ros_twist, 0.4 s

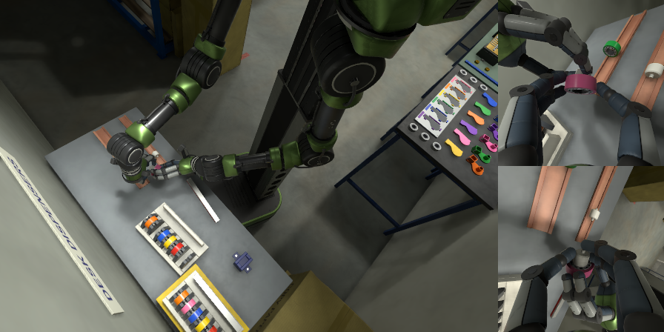R 502 33 962, -34 -39 -86, -52 -68 52, 12, tips 0 -16 145, 12 8 145, -12 18 147. L 474 50 954, 91 -26 -31, -40 -65 -64, 41, tips 0 30 145, 12 -29 147, -12 -28 147. Base. Camera 483 514 1916, -32 -34 -89, -90 39 17

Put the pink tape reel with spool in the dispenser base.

right_twist: {linear: {x: -0.002, y: 0.002, z: -0.001}, angular: {x: 0.00, y: 0.00, z: 0.00}}
right_gripper: {position: 0.000}
right_thumb: {thumb_x: 0.000, thumb_y: -0.008, thumb_z: 0.004}
right_index: {index_x: 0.000, index_y: 0.000, index_z: 0.000}
right_middle: {middle_x: 0.000, middle_y: 0.010, middle_z: 0.003}
left_twist: {linear: {x: 0.000, y: 0.000, z: 0.000}, angular: {x: 0.00, y: 0.00, z: 0.00}}
left_gripper: {position: 0.026}
left_thumb: {thumb_x: 0.000, thumb_y: -0.011, thumb_z: -0.003}
left_index: {index_x: 0.000, index_y: 0.011, index_z: -0.005}
left_middle: {middle_x: 0.000, middle_y: 0.008, middle_z: -0.004}
cmd_vel: {linear: {x: 0.000, y: 0.000}, angular: {z: 0.000}}
